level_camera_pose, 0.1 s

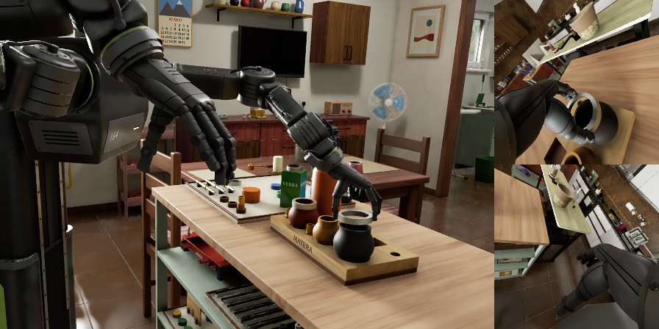R -64 108 462, 0 100 0, 96 0 -30, 81, tips 13 -10 103, 18 89 104, 3 90 105, -11 90 102, -24 88 86. L 241 295 882, 7 100 -4, -99 7 15, 66, tips 13 -1 105, 20 -79 105, 5 -79 105, -8 -34 50, -18 -33 44. Base. Camera 426, 1 21 98, 100 -4 0
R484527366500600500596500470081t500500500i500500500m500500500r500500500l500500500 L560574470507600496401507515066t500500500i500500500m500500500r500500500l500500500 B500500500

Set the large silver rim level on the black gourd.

L562573470493600495401494516051t501480499i499511501m500510500r500499498l500499499
